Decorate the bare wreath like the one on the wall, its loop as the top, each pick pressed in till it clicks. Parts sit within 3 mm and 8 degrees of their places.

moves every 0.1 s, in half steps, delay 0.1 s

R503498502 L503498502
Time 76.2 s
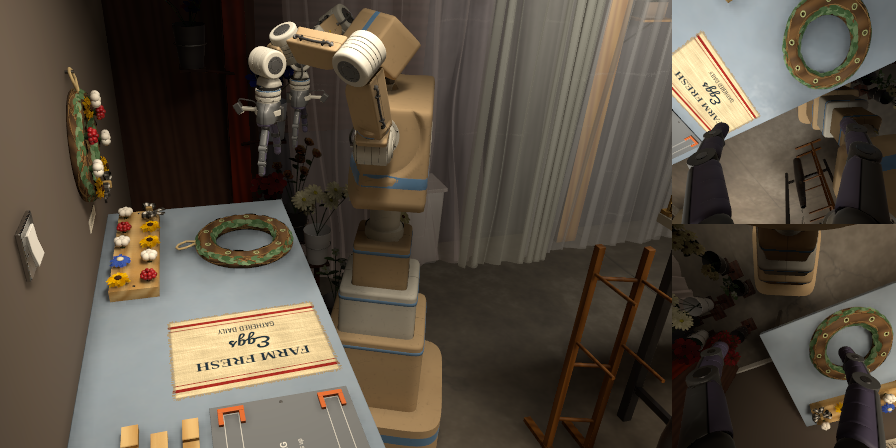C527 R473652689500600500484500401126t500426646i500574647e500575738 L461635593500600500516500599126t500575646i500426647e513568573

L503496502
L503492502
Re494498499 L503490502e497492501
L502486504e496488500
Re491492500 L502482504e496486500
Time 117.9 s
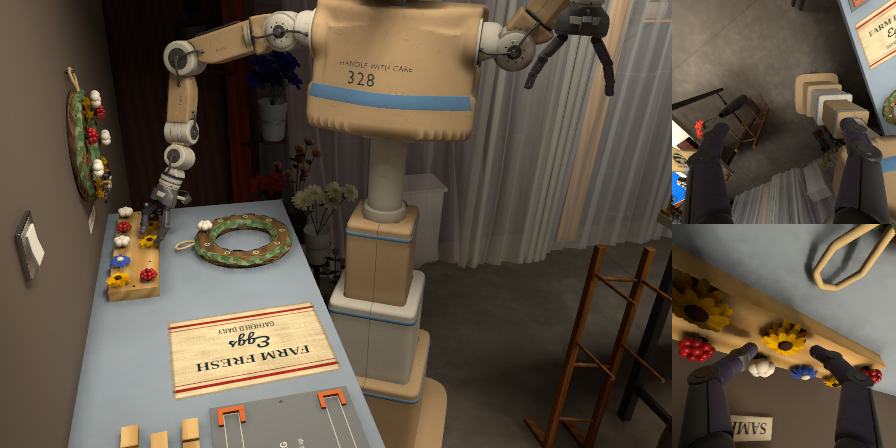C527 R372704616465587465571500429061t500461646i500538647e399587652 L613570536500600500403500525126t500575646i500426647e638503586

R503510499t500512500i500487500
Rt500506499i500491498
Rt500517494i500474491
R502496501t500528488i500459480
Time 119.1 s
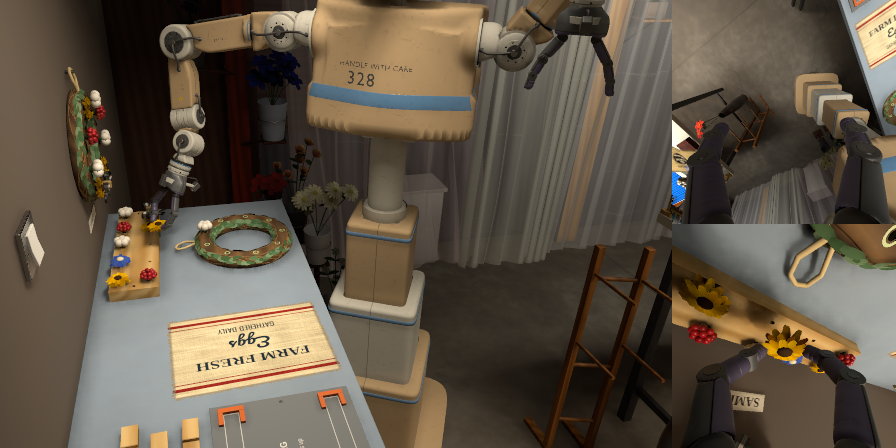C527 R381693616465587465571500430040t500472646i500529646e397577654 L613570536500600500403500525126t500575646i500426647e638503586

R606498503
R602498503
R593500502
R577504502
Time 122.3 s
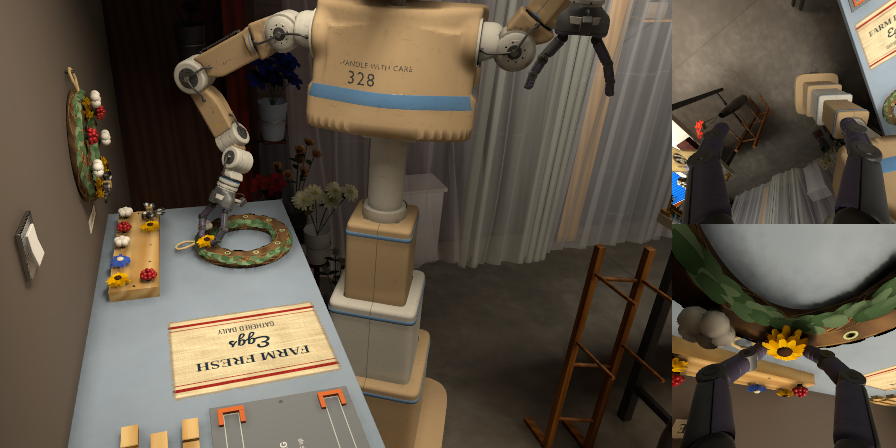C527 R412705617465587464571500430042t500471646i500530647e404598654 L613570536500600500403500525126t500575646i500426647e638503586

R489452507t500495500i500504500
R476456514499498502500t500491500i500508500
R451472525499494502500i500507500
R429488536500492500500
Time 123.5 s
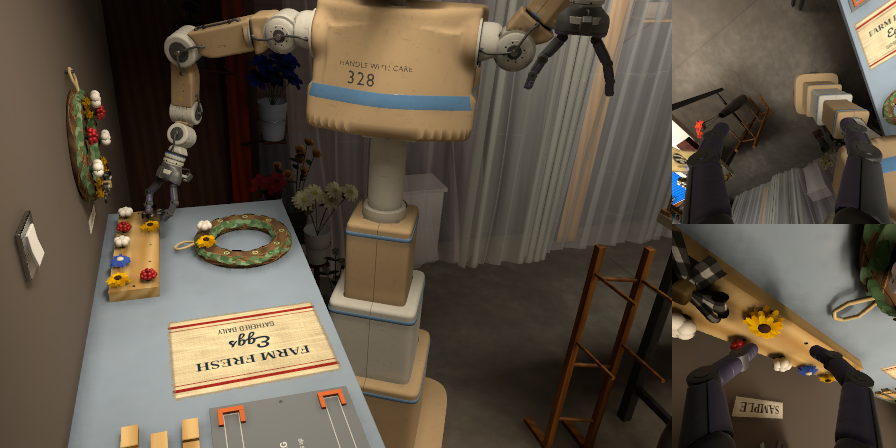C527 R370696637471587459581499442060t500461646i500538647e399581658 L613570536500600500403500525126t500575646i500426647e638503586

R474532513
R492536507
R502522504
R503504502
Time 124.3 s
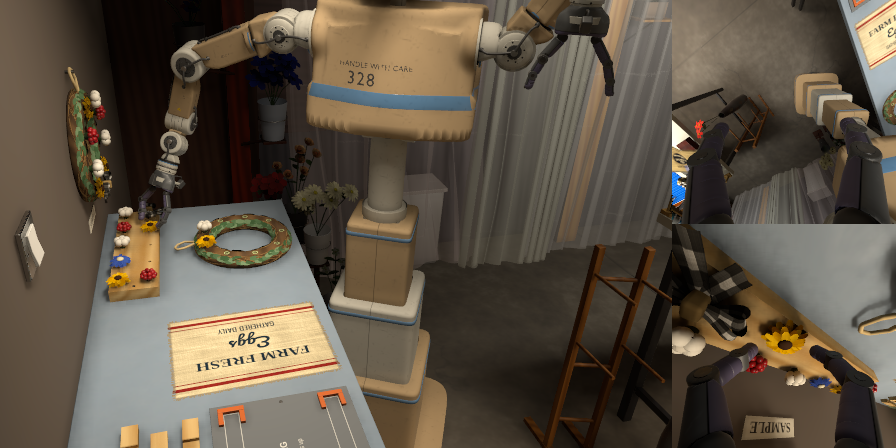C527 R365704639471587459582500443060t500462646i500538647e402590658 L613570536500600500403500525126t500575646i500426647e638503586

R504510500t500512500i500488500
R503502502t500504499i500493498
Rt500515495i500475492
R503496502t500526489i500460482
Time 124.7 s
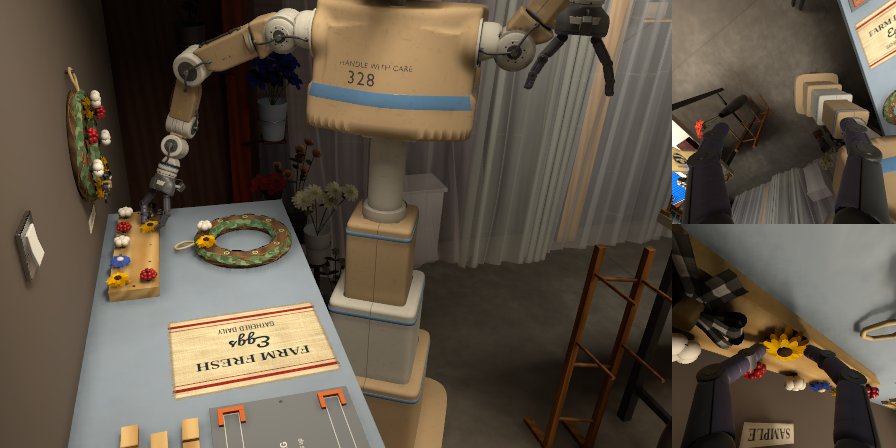C527 R365706639471587459582500443043t500471646i500530647e403593658 L613570536500600500403500525126t500575646i500426647e638503586

R502478501t500530488i500457479
R502458501t500531487i500455478
R508442502
R520438505
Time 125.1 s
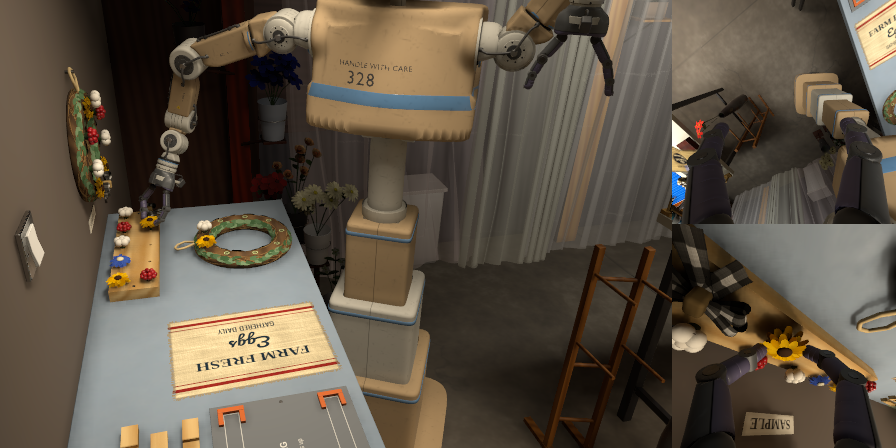C527 R365701639471587459582500442040t500472645i500529646e401589658 L613570536500600500403500525126t500575646i500426647e638503586

R541454509
R564476513
R586492519
R601496520
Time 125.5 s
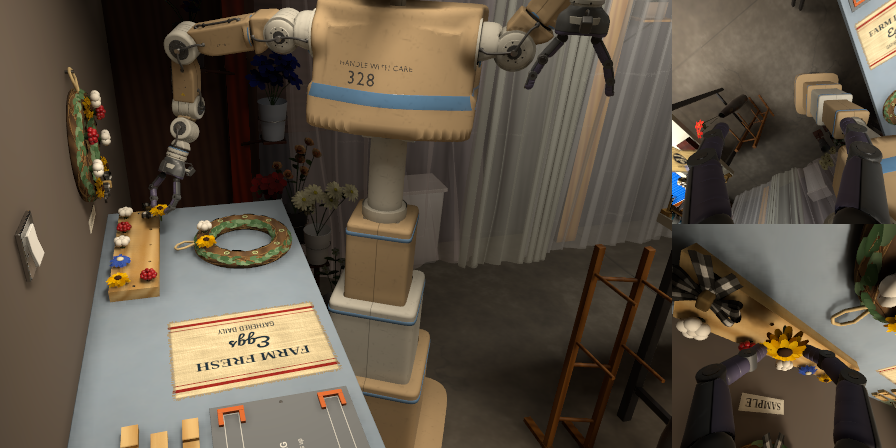C527 R376693641471587460582500442040t500472645i500529646e399578658 L613570536500600500403500525126t500575646i500426647e638503586

R607498522
R609498523
R609498523e515542513
R609498523e521550516
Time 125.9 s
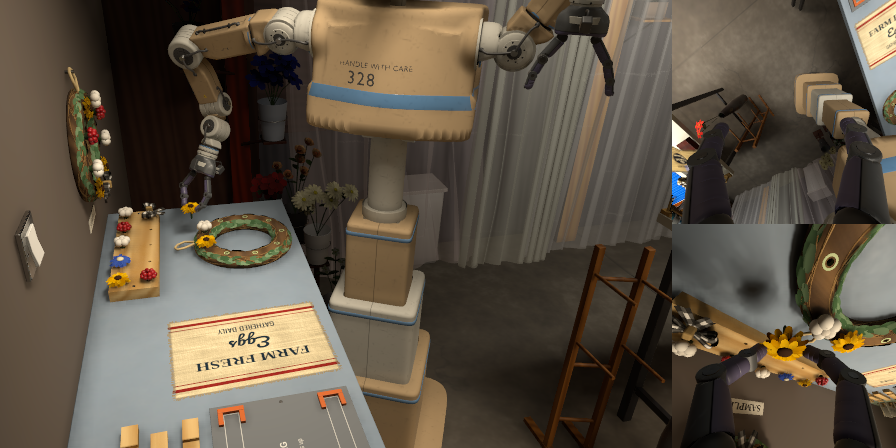C527 R398693646471587460582500442040t500472645i500529646e400582661 L613570536500600500403500525126t500575646i500426647e638503586

R607498522e528558520
R606498523e539560533
R610500521e549556548
R607500522e559550559
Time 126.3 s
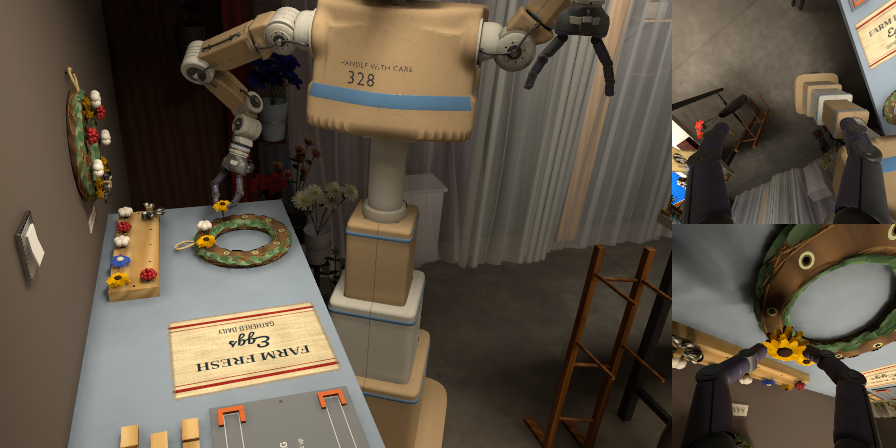C527 R421693651471587460582500443040t500472645i500529646e406593666 L613570536500600500403500525126t500575646i500426647e638503586

R606498523e568542566
R606498521497498501500e577532571
R590500519e574522565
R572502515e564516550
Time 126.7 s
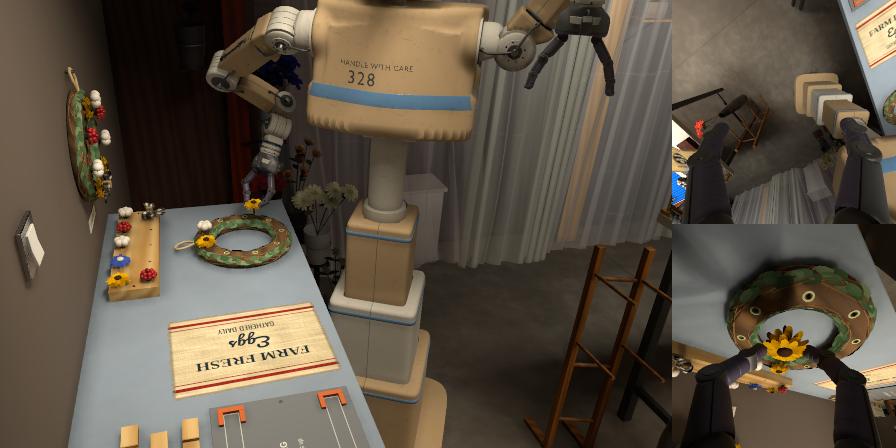C527 R443693655471587459582500443040t500472645i500529646e420602679 L613570536500600500403500525126t500575646i500426647e638503586

R548508509e545512530
R526512503e528508516
R511508501
hold
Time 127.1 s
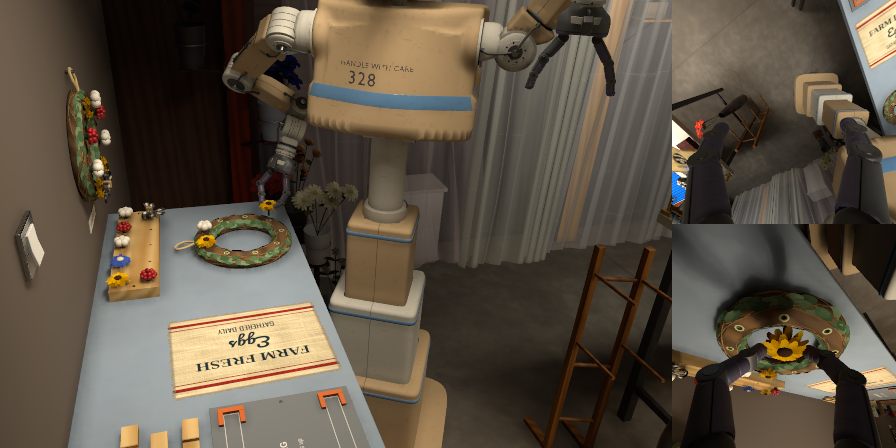C527 R452695657471586458582500443040t500472645i500529646e430605687 L614570536500600500403500525126t500575646i500426647e638503586

R500500500
hold
hold
hold
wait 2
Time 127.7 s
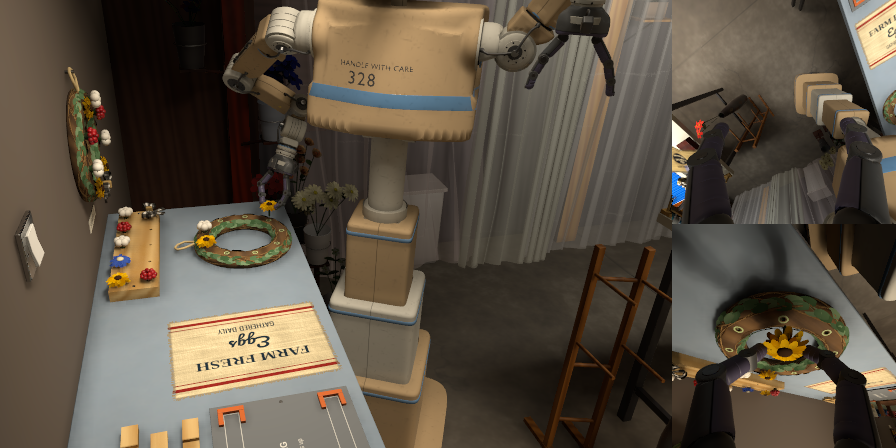C527 R452695657472586458582500443040t500472645i500529646e430605687 L613570536500600500403500525126t500575646i500426647e638504586

R498498499
hold
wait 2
R497502501
R496504502e501496503
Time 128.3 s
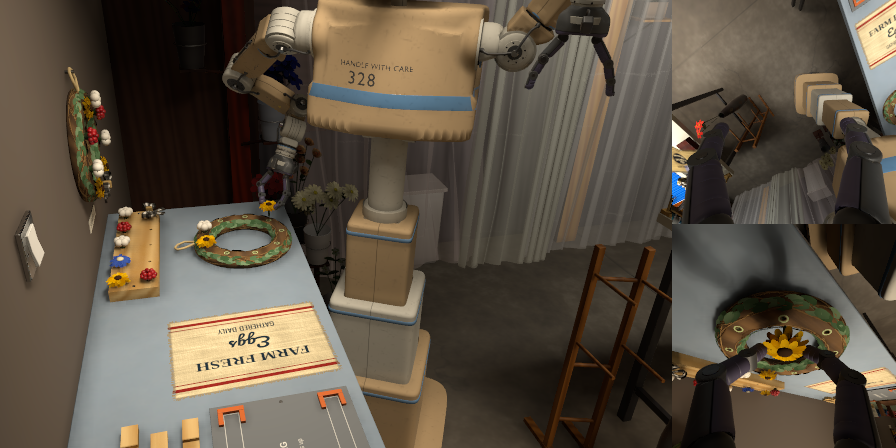C527 R452695657472586458582500443040t500472645i500529646e430605687 L613570536500600500403500525126t500575646i500426647e638504586

R496506502e503494506
R499508502e507496508
R500510500e508500507
R500510500e507500504
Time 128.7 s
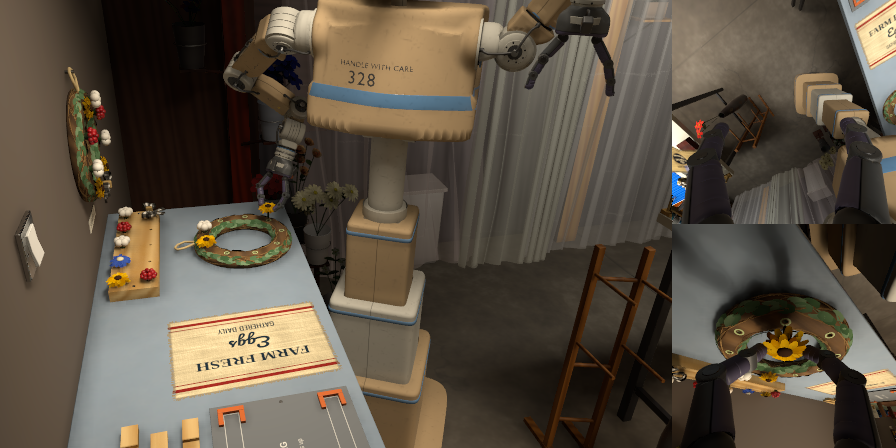C527 R451697657471586458582500443040t500472645i500529646e431604688 L613570536500600500403500525126t500575646i500426647e638503586

R500510500e507500504
R500510500e509500505
hold
R502502501503500499500
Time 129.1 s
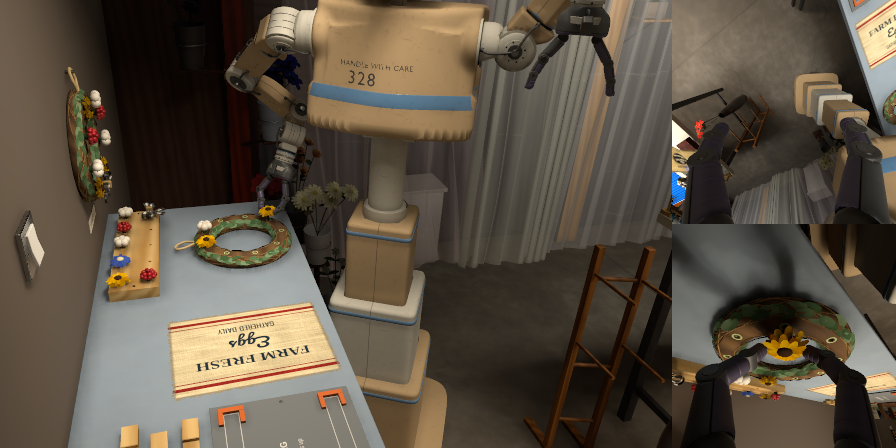C527 R451700657471586458582500443040t500472645i500529646e432604689 L613570536500600500403500525126t500575646i500426647e638503586

R500500500
R500498500500500500500
hold
hold
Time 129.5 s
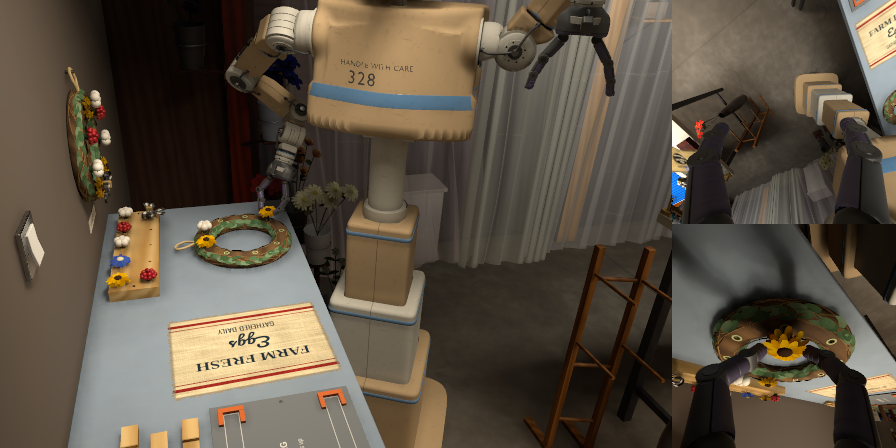C527 R451700657472587459582500443040t500472645i500529646e432604689 L613570536500600500403500525126t500575646i500426647e638503586

R500510500
R500524500
R500528500
R499524502
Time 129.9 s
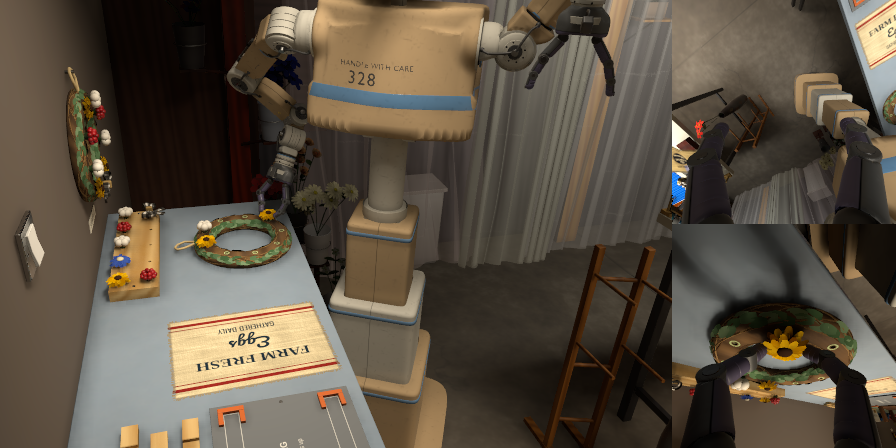C527 R451704657472587459582500443040t500472645i500529646e434605689 L613570536500600500403500525126t500575646i500426647e638503586

R500518500
R500514500
hold
hold
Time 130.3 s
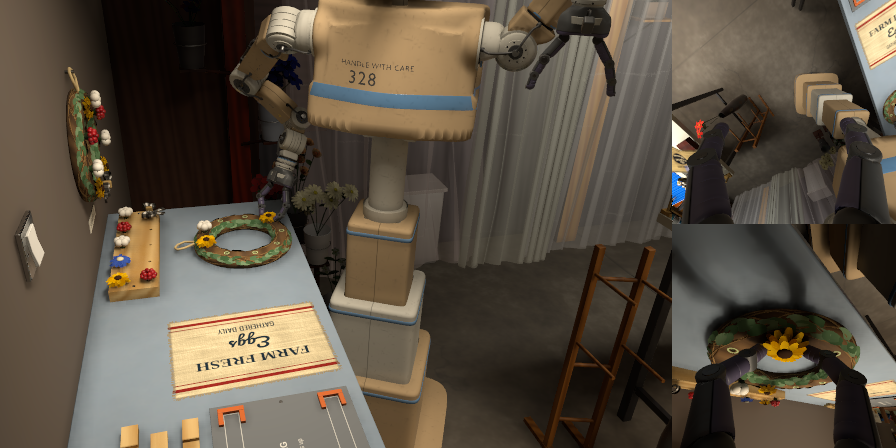C527 R451706657471586458582500443040t500472645i500529646e435607689 L614571536500600500403500525126t500575646i500426647e638503586

R498500499
R500488500
R498488499
hold
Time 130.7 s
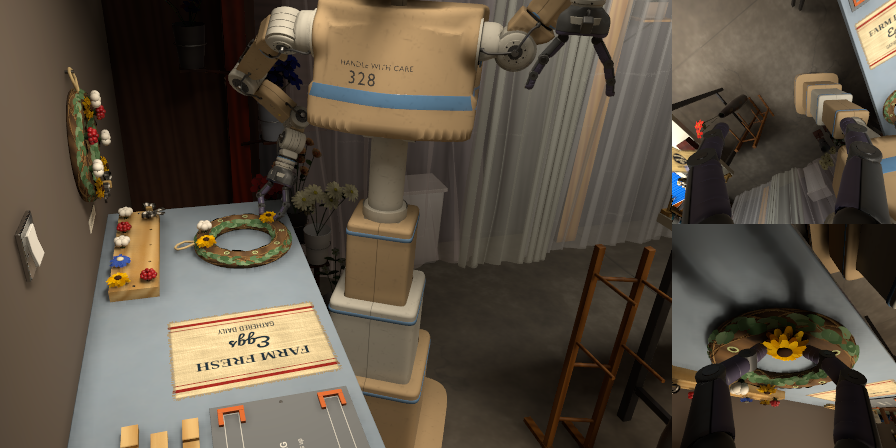C527 R451705657472587459582500443040t500472645i500529646e434607689 L613570536500600500403500525126t500575646i500426647e638503586

hold
R502496501
Rt500523492i500465486
R502502501t500508498i500487497
Rt500499500i500501500
R500482500t500497500i500503500
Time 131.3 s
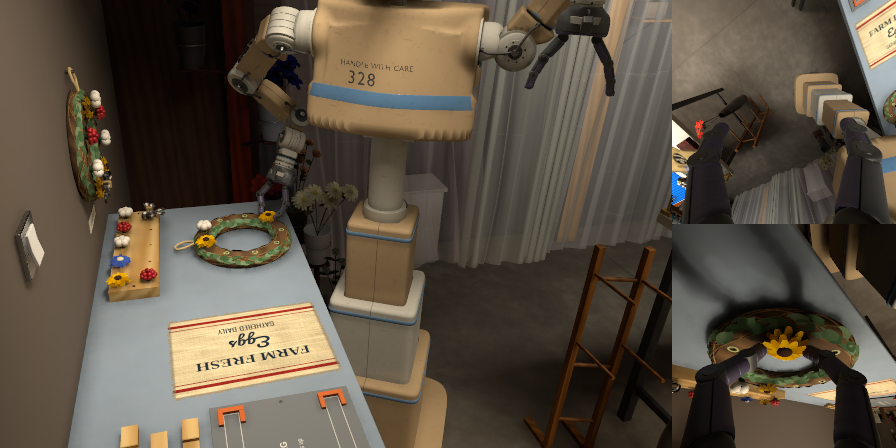C527 R451705657472587459582500443041t500472645i500529646e434606689 L613570536500600500403500525126t500575646i500426647e638503586

R496460500t500496500i500504500
R481454501500502500500t500493500i500506500
R461460501500506500500i500505500
R431474500499512502500
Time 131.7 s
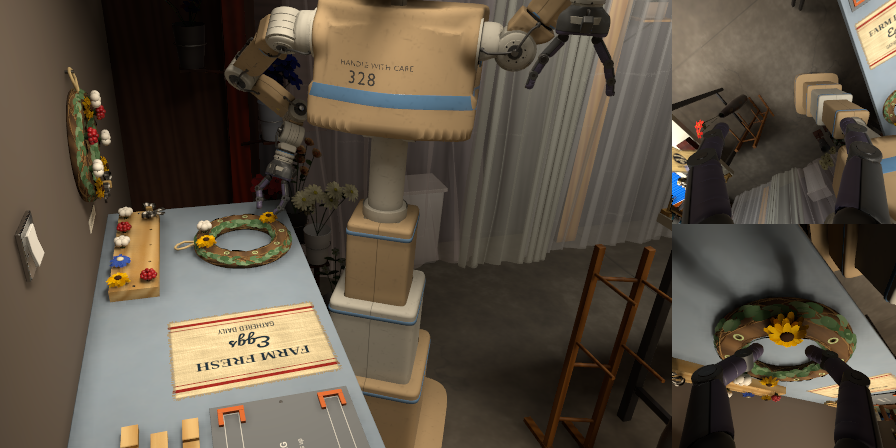C527 R449699657471587459582500443051t500466645i500534646e431603689 L614570536500600500403500525126t500575646i500426647e638503586

R408490501499516502500
R392498501500518500500
R387498500500518500500t500499501
R388498499500518500500
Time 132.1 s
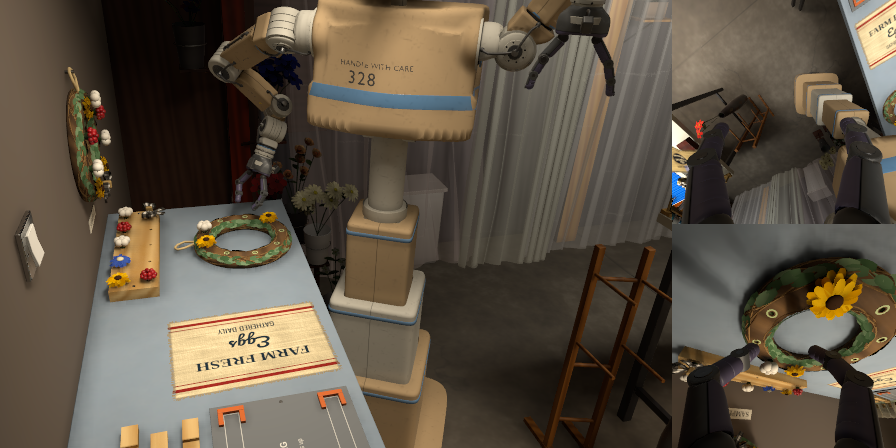C527 R431696657467587463575500434057t500463645i500537646e419595684 L613570536500600500403500525126t500575646i500426647e638503586

R387498500500518500500
R390498500500518500500
R390498500500520500500
R386496502500520500500
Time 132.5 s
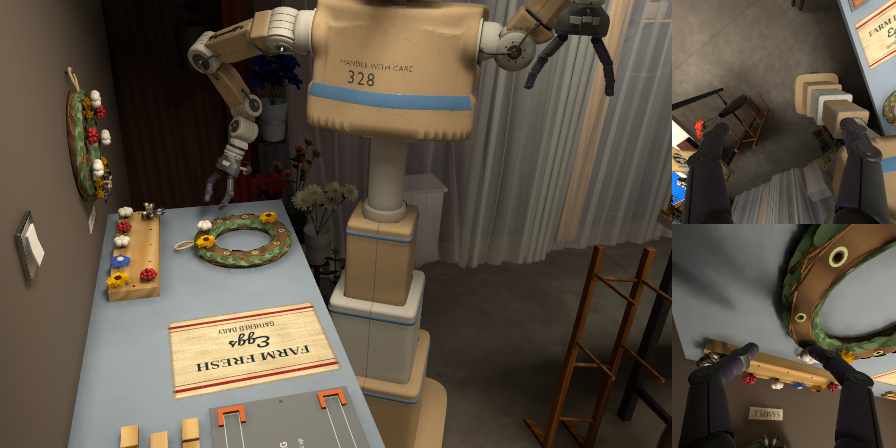C527 R407696657463586467566500425058t500462646i500537646e409587675 L613570536500600500403500525126t500575646i500426647e638503586

R386496502500520500500
R387496500502520501500
R390496500502520501500
R389496501502520501500
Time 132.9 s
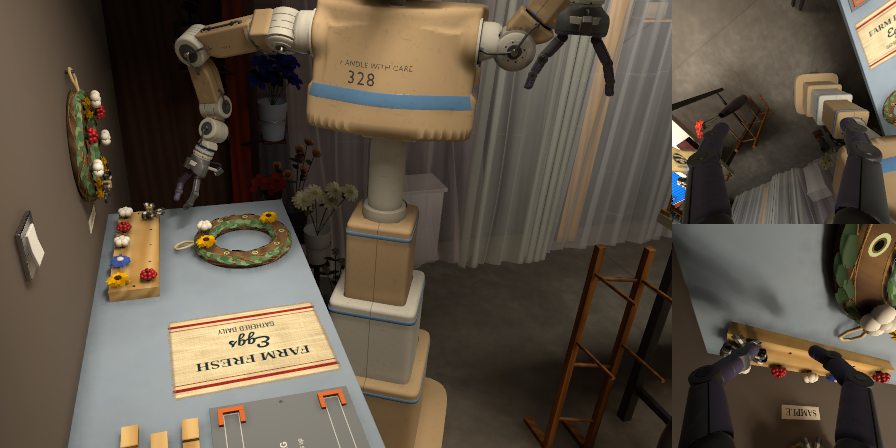C527 R382696657458586472555500416058t500462646i500537646e403581667 L613570536500600500403500525126t500575646i500426647e638503586

R387496500500520500500
R392496501500520500500
R395498503503518499500
R409504502502516501500
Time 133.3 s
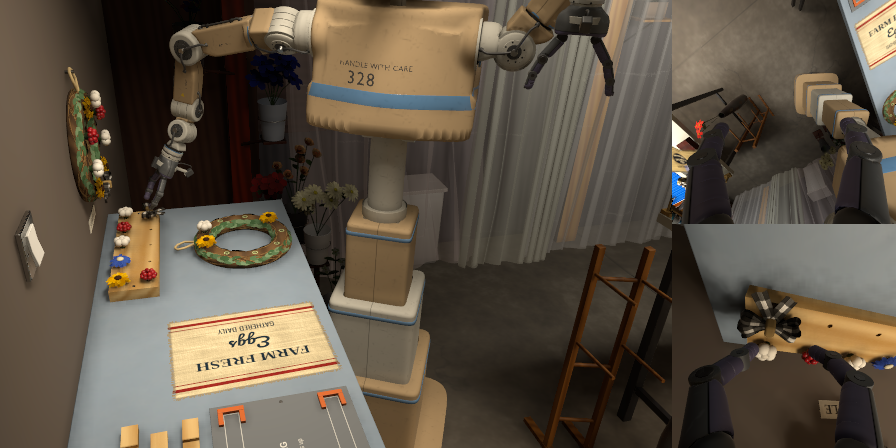C527 R358696656455586478543499410058t500462646i500537646e401581664 L613570536500600500403500525126t500575646i500426647e638503586

R433512501500512500500
R461526501
R485536503502502501500
R499524502
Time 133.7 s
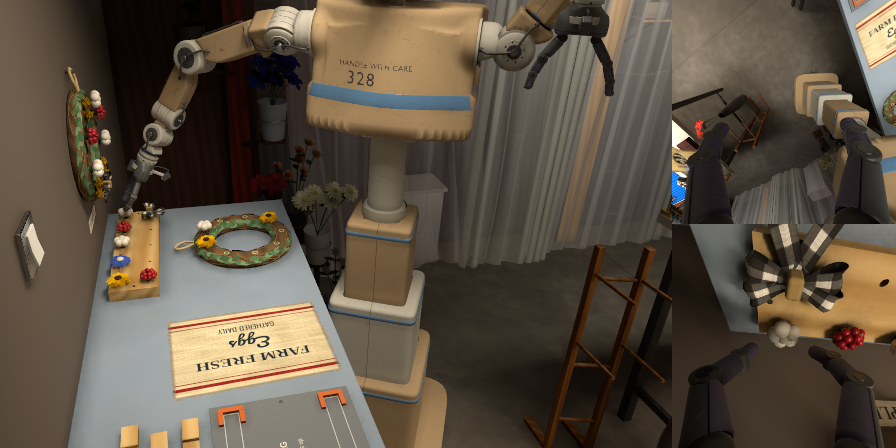C527 R342699656454587482535499406058t500462646i500537646e404590664 L613570536500600500403500525126t500575646i500426647e638503586

hold
hold
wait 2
R503496502
hold
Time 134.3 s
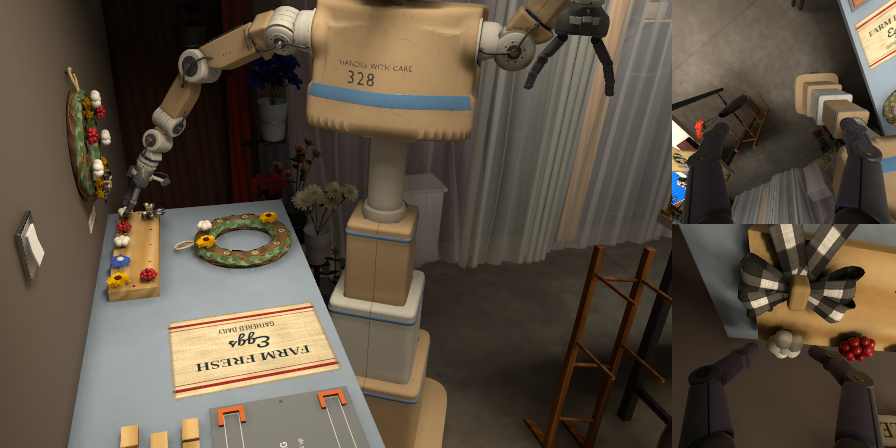C527 R341703657453587483534500406058t500462646i500537646e406595664 L613570536500600500403500525126t500575646i500426647e638503586

R503496502
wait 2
R503506499t500506500i500494501
R503514499t500512500i500488501
R504510500t500512500i500488500
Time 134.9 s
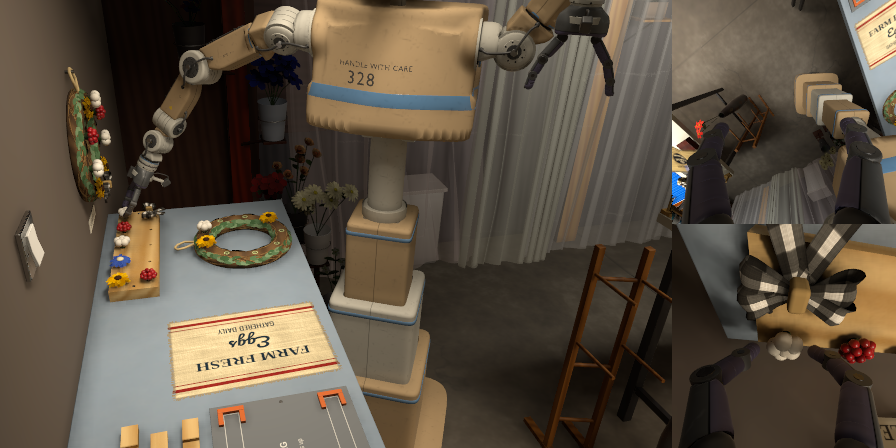C527 R342704656453587483535500406052t500465646i500534647e406596664 L613570536500600500403500525126t500575646i500426647e638503586

Rt500502499i500498499
Rt500509497i500486496
R502494501t500521492i500469487
R502476501t500532487i500456478
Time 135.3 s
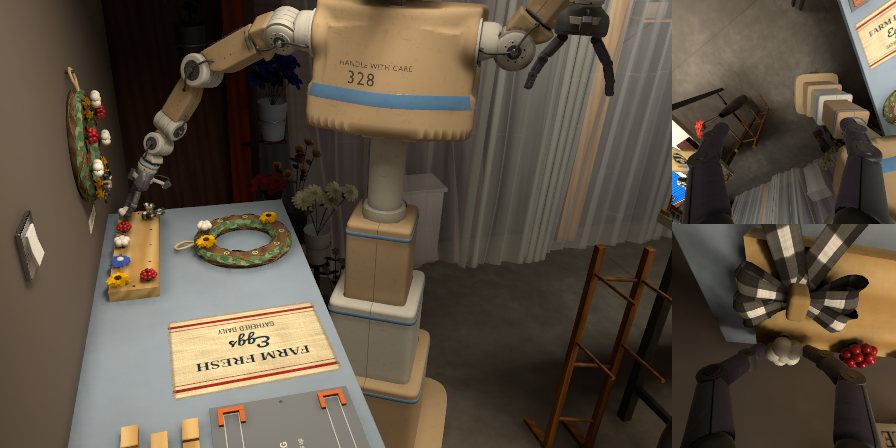C527 R342705656453587483534500406039t500472646i500527646e407598663 L613570536500600500403500525126t500575646i500426647e638503586

R501456503
R503436502
R509424500i500457478
R527438501
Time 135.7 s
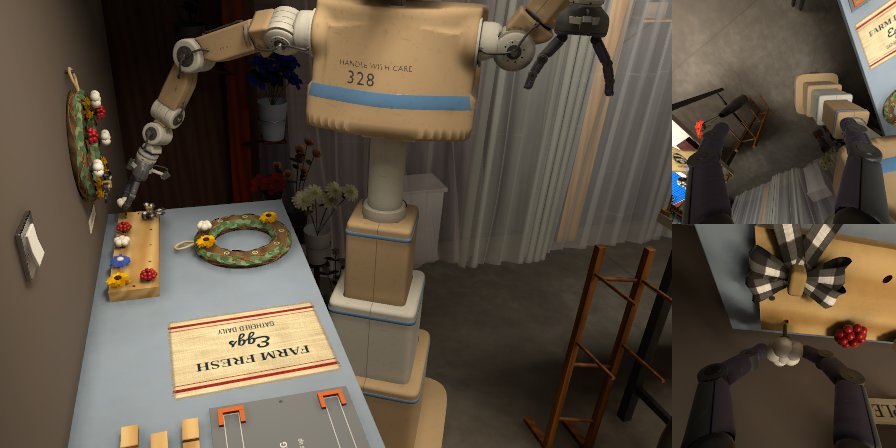C527 R342695657453586483534501406036t500474645i500527646e403588664 L613570536500600500403500525126t500575646i500426647e638503586

R547460502
R573478505
R593490507
R604498506
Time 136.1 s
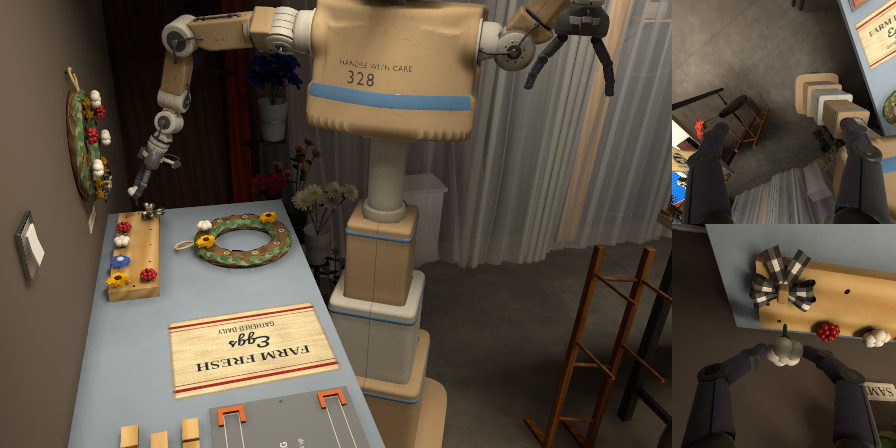C527 R354688657453587483534501406036t500474645i500527646e398574659 L613570536500600500403500525126t500575646i500426647e638503586

R610498505
R613498507
R613498507
R609498507
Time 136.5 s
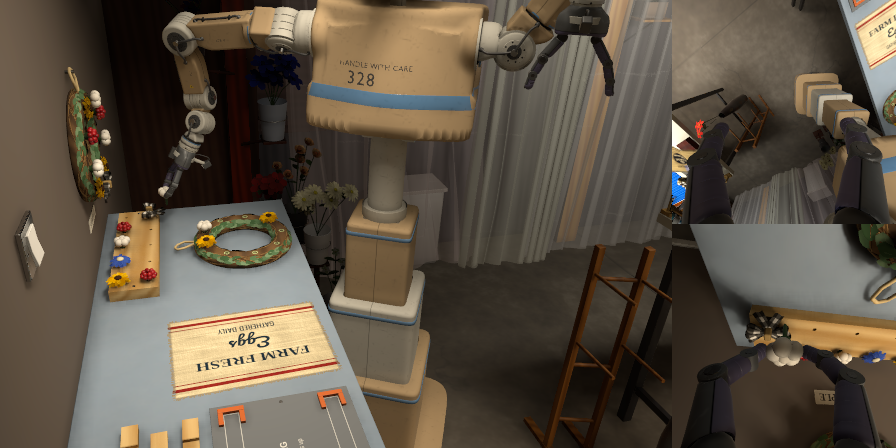C527 R377688658453587484534501406036t500474645i500527646e398573659 L613570536500600500403500525126t500575646i500426647e638503586

R609498507e521540535
R609500507e528548544
R611500503
R611498508
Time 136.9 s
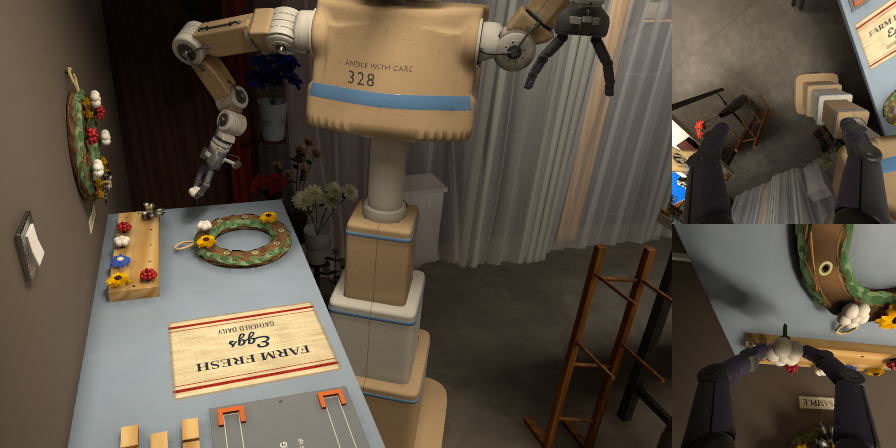C527 R400688660453587484534501406036t500474645i500527646e402580666 L613570536500600500403500525126t500575646i500426647e638503586

R609498507
R609500507e581560576
R603502505e594550578
R581512502e588538564
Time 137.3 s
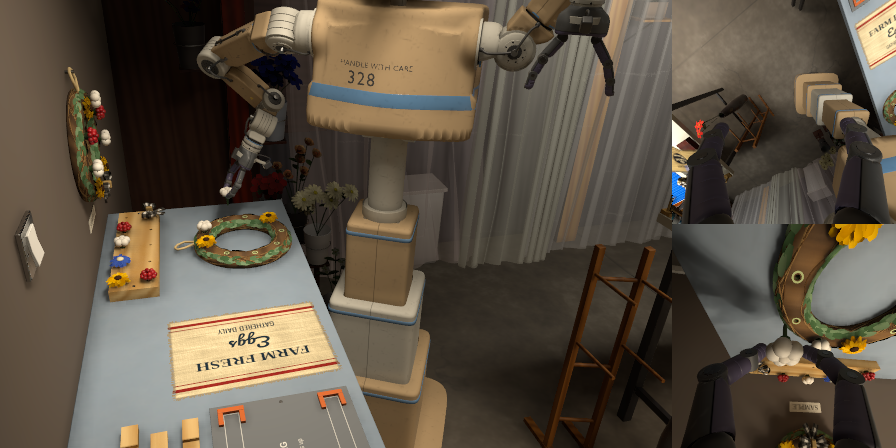C527 R423688661453587484534500406036t500474645i500527646e415592681 L613570536500600500403500525126t500575646i500426647e638503586

R556522502e570528542
R530526501e543518522
R509524500e522510510
R502516501
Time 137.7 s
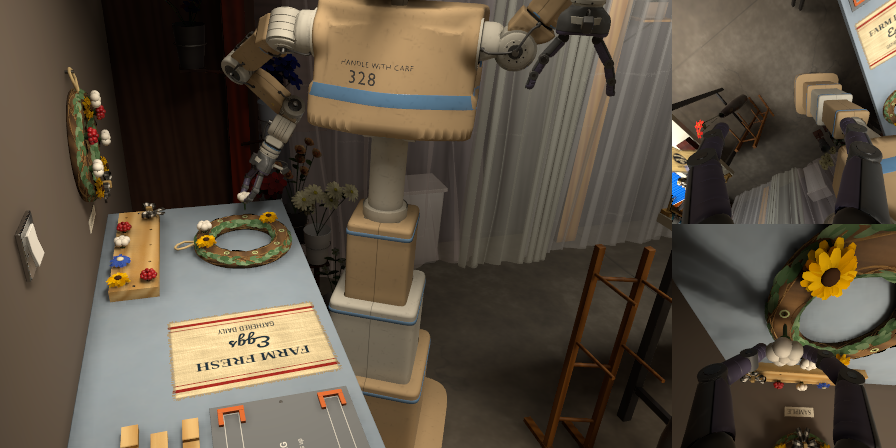C527 R433693662453586483534500406036t500474645i500527646e430599691 L614570536500600500403500525126t500575646i500426647e638503586

hold
hold
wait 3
R498500499
hold
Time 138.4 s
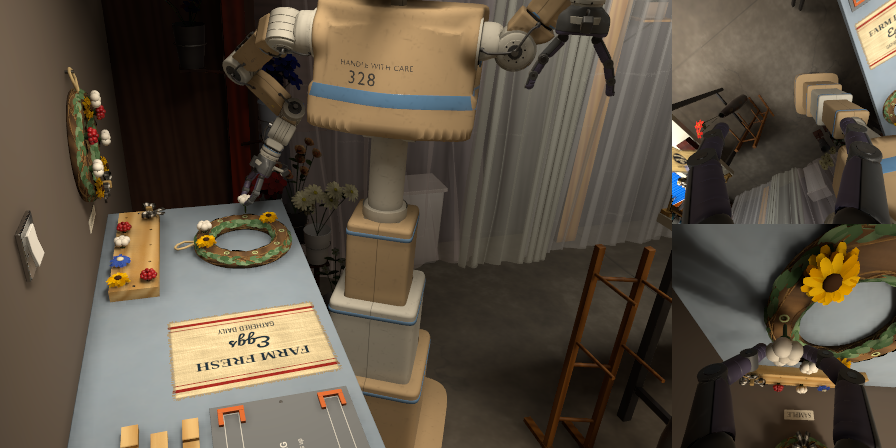C527 R433694662453587483535500406036t500474645i500527646e431599691 L613570536500600500403500525126t500575646i500426647e638503586

R498498499
hold
hold
R499502502
R498506503
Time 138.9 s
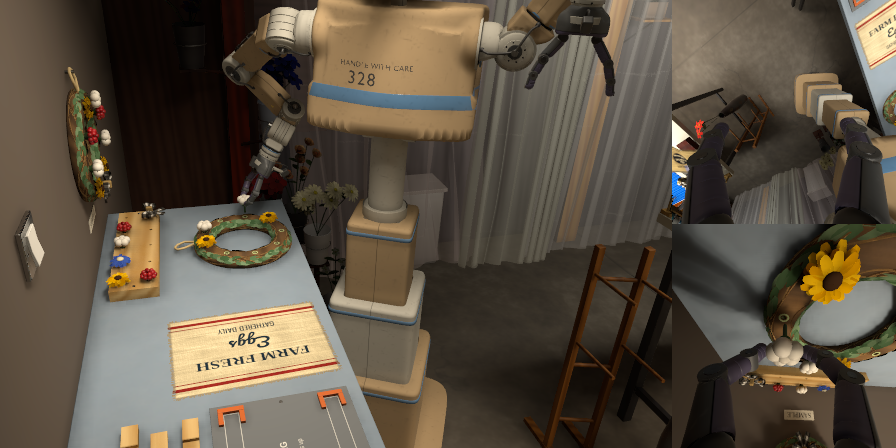C527 R433695662453587483534500406036t500474645i500527646e430599691 L613570536500600500403500525126t500575646i500426647e638503586

R499508502
R500508500
R500510500
R500510500
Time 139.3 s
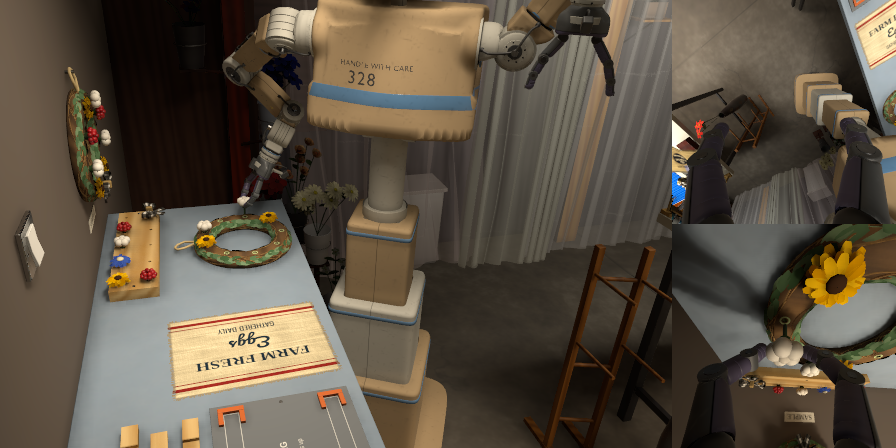C527 R432696662453587483535500406036t500474645i500527646e431600691 L613570536500600500403500525126t500575646i500426647e638503586

R500512500
R499514502
R500520500
R500526500
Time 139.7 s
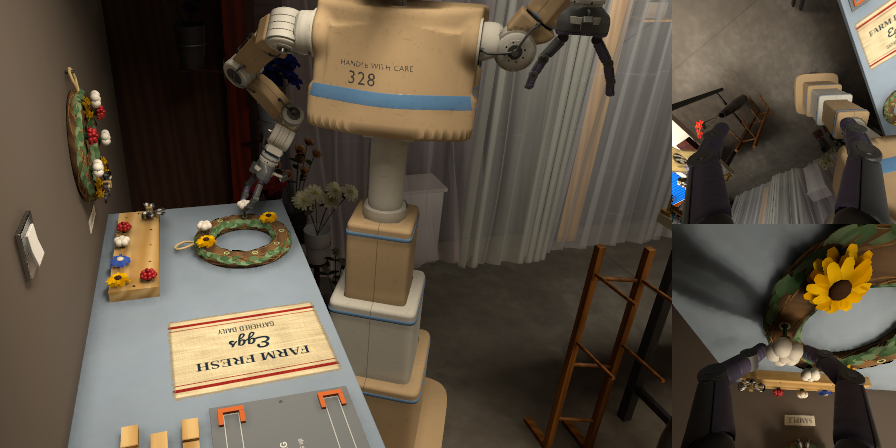C527 R432700662453587483534500406036t500474645i500527646e431602690 L613570536500600500403500525126t500575646i500426647e638503586

R500530500
R502528501
R500516500
R500508500
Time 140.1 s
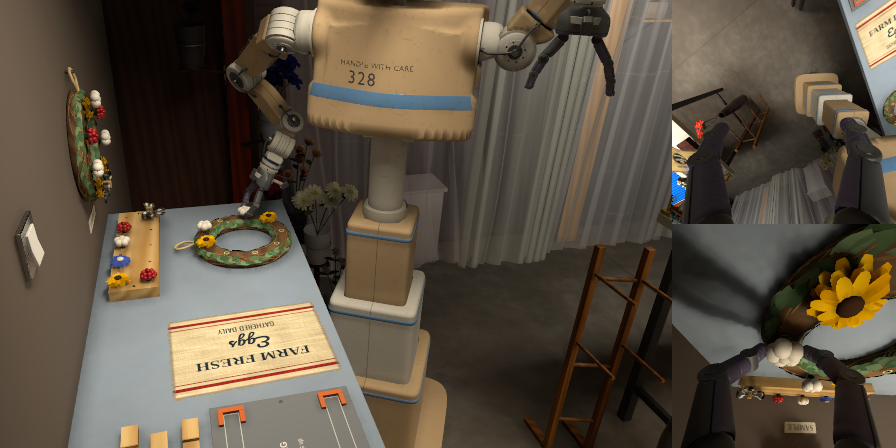C527 R432705662452586483534500406036t500474645i500527645e434605690 L614570536500600500403500525126t500575646i500426647e638503586

R500498500
R500488500
R498488499
R500490500
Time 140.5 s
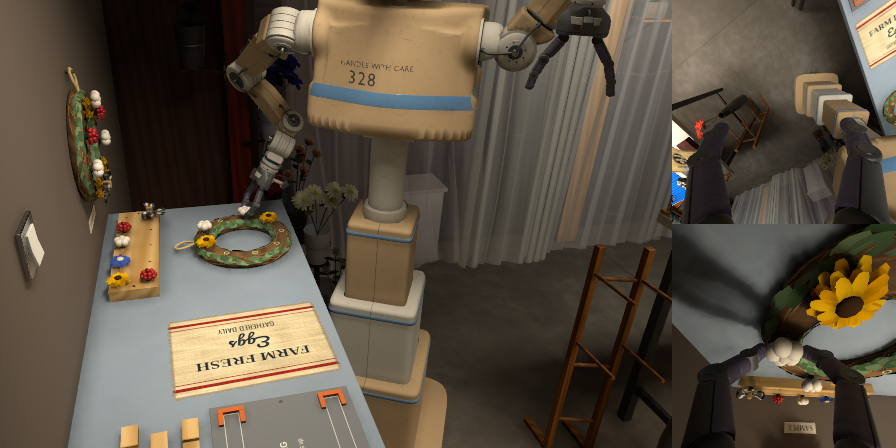C527 R432704662453587483534500406036t500474645i500527646e433604690 L613570536500600500403500525126t500575646i500426647e638503586

hold
hold
hold
hold
